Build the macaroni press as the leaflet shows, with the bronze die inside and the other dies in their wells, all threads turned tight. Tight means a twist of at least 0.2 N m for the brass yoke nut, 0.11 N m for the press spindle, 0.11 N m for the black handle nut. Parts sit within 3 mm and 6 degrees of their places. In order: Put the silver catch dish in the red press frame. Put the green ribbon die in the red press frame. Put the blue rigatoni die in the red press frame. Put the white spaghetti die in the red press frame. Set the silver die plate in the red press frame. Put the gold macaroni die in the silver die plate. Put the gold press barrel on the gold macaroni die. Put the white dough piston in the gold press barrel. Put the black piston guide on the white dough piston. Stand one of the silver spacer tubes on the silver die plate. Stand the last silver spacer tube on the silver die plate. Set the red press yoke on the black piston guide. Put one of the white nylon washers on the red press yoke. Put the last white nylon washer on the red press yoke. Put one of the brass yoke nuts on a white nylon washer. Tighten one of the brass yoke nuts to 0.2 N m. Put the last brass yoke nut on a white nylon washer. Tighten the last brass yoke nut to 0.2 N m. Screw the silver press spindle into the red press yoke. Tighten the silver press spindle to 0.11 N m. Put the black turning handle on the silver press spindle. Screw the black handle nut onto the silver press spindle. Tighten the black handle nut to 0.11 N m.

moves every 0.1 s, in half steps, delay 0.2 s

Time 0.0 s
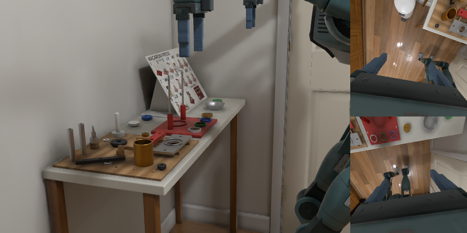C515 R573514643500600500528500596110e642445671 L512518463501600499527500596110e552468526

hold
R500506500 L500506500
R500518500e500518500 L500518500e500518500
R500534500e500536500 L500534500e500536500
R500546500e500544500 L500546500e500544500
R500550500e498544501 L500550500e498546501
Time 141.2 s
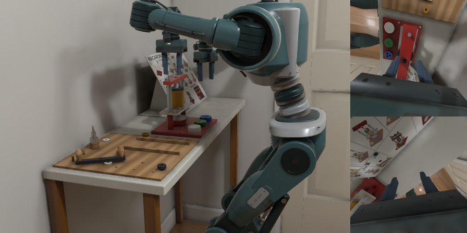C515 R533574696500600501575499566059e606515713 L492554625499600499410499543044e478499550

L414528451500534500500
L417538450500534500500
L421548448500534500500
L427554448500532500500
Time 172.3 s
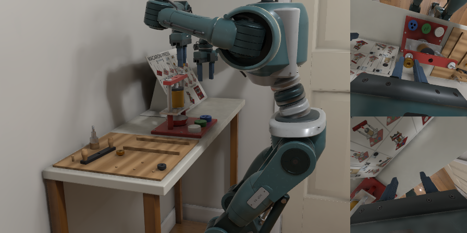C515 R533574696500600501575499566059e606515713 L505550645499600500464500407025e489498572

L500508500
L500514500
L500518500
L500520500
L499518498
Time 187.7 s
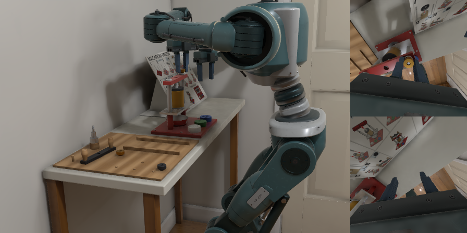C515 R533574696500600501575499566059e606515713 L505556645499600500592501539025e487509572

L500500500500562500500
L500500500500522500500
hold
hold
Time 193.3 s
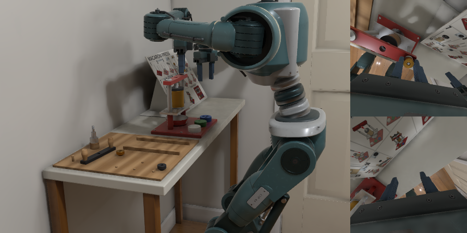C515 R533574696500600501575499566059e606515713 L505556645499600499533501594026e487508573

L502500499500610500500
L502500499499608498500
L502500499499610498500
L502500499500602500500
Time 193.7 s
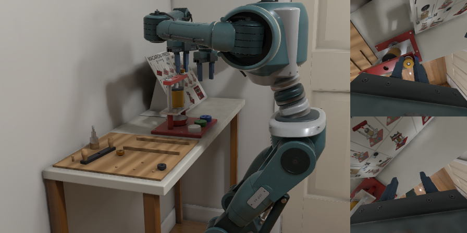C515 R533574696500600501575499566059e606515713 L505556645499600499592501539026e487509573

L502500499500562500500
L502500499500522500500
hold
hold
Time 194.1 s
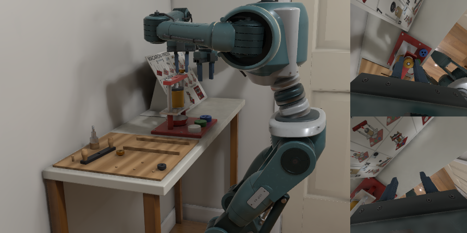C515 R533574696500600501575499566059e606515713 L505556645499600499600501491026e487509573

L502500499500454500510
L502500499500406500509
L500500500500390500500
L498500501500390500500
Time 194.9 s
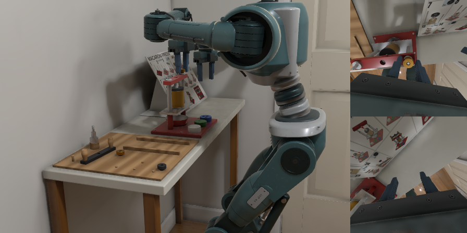C515 R533574696500600501575499566059e606515713 L505556645499600499547501588035e487508573

L500500500500392500500
L500500500500390500500
L500500500500390500500
L500500500500390500500
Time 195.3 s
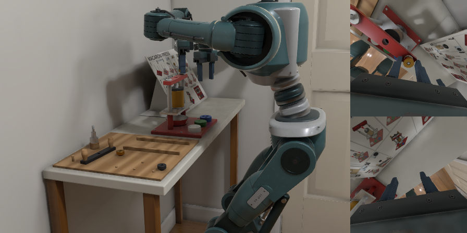C515 R533574696500600501575499566059e606515713 L506556645499600499466500594035e487506573

L500500500500390500500
L500500500500392500500
L500500500500392500500
L498500501501392502500
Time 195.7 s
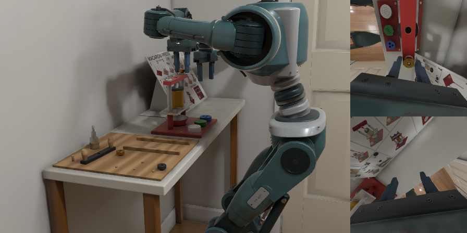C515 R533574696500600501575499566059e606515713 L506557645499600499407499538035e487505572

L499500498501392502500
L500500500500390500500
L500500500502390499500e500498500
L500500500500390500500
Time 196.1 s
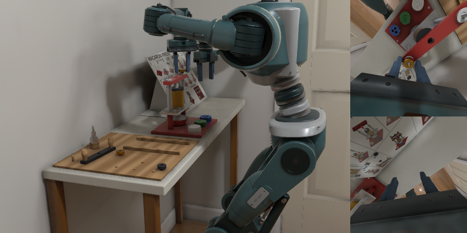C515 R533574696500600501575499566059e606515713 L505557645499600500410498457035e488503572

L500500500500390500500
L500498500500390500500
L502500499500392500500
L500500500500392500500
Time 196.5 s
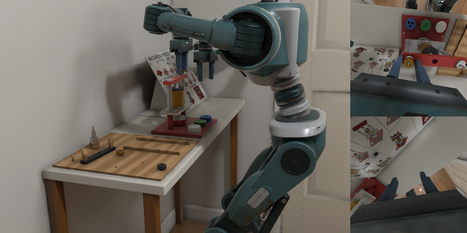C515 R533574696500600501575499566059e606515713 L505556645498600500472499404035e488501572

L500500500500390500500
L500500500500390500500
L500500500500390500500
L500500500500406500480
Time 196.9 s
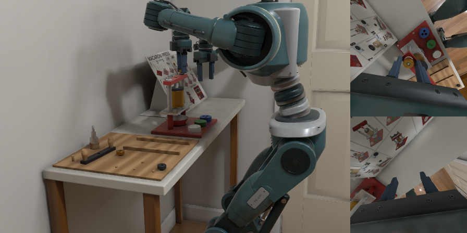C515 R533574696500600501575499566059e606515713 L505556645498600499552500415035e489498572

L500500500500484500500
L500500500500568500500
L500500500500602500500
L500500500500608500500
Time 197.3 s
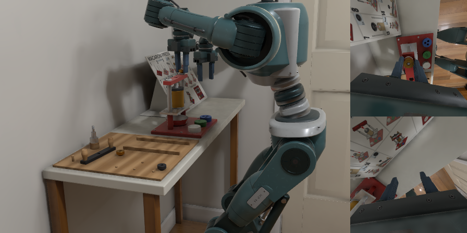C515 R533574696500600501575499566059e606515713 L505556645498600499571501429026e489497572

L500500500500610500500
L500500500500610500500
L500500500500610500500
L500500500500608500500
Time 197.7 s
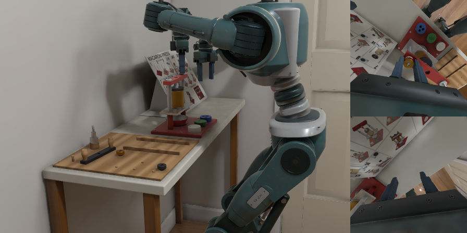C515 R533574696500600501575499566059e606515713 L505556645498600500485500401026e488501572

L500500500500608500500
L500500500498610501500
L500500500498610501500
L501500502500610500500
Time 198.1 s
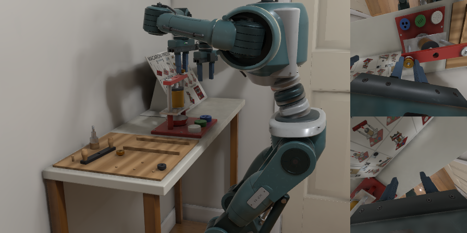C515 R533574696500600501575499566059e606515713 L505557645499600500417499444026e487503572

L501500502500608500500
L501500502500610500500
L501500502500608500500
L501500502500610500500
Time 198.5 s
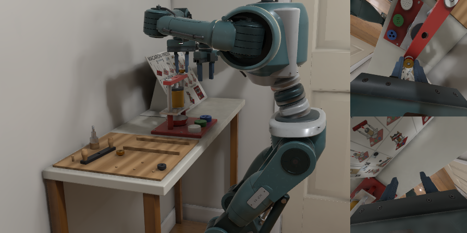C515 R533574696500600501575499566059e606515713 L505557645499600500403499524026e487505572

L501500502500610500500
L503500501500608500500
L503500501500608500500
L503500501500610500500
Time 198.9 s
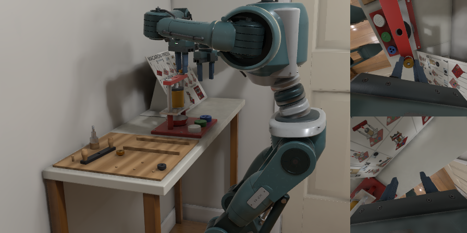C515 R533574696500600501575499566059e606515713 L505557645499600500453500588026e487507572

L502500499499610498500
L500500500500610500500
L498500501500610500500
L498500501500612500500
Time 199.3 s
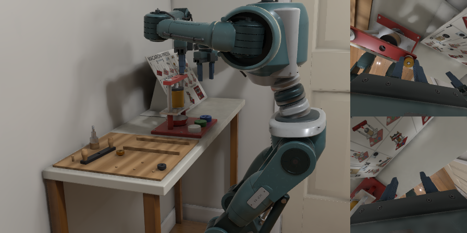C515 R533574696500600501575499566059e606515713 L506557645499600500533501595025e487508572

L500500500500610500500
L500500500500602500500
L500500500500564500500
hold
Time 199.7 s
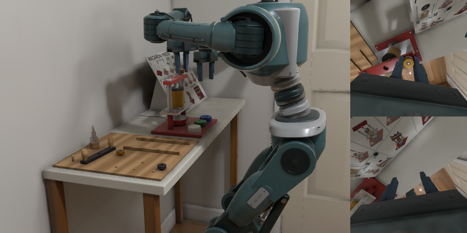C515 R533574696500600501575499566059e606515713 L505557645499600499591501541025e487509573

L500500500500506500500
hold
hold
L500500500500458500512
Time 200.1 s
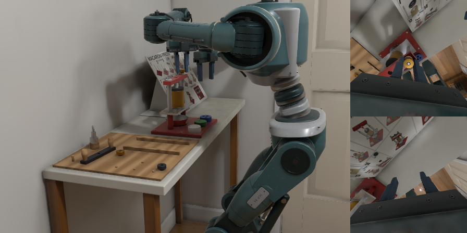C515 R533574696500600501575499566059e606515713 L505557645499600499595501532025e487509573

L500500500500414500500
L500500500500400500500
L500500500500400500500
L500500500500400500500
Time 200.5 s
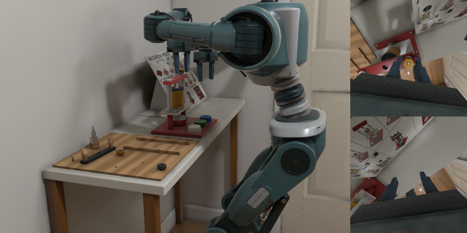C515 R533574696500600501575499566059e606515713 L505557645499600500566501575037e487508573

L500500500500400500500
L500500500500400500500
L500500500500398500500
L500500500500398500500
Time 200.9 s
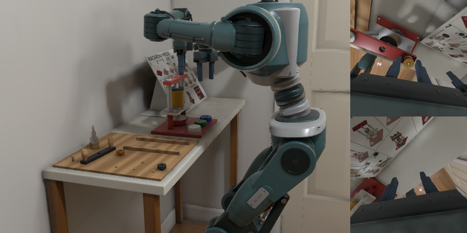C515 R533574696500600501575499566059e606515713 L505557645499600499496501600037e487507572

L500500500500400500500
L500500500500398500500
L500500500500400500500
L500500500500398500500
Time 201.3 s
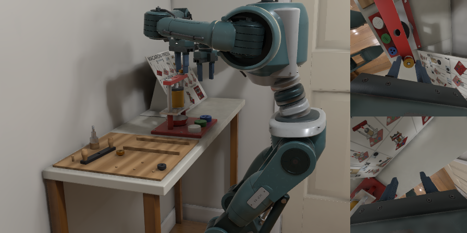C515 R533574696500600501575499566059e606515713 L505557645499600499427500568037e487506572

L500500500500406500500
L500500500500442500500
hold
hold
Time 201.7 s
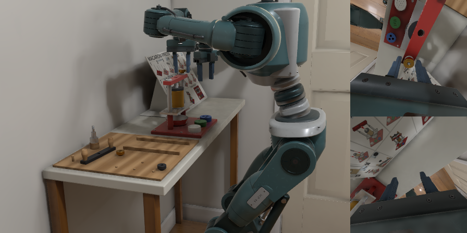C515 R533574696500600501575499566059e606515713 L505557645499600499401499511037e487504572

hold
L500500500500500500477
hold
hold
hold
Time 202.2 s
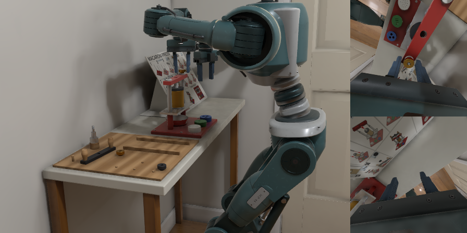C515 R533574696500600501575499566059e606515713 L505557645499600500401499510028e487504572

hold
hold
L502500499500522500500
L502500499500558500500
L500500500500582500500
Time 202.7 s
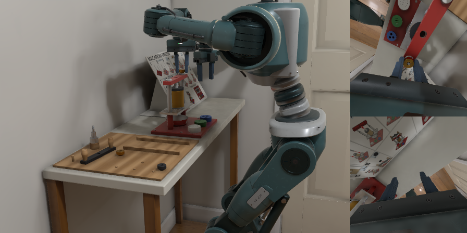C515 R533574696500600501575499566059e606515713 L505557645499600499401499517025e487504572

L501500502500592500500
L501500502500574500500
L500500500500534500500
hold
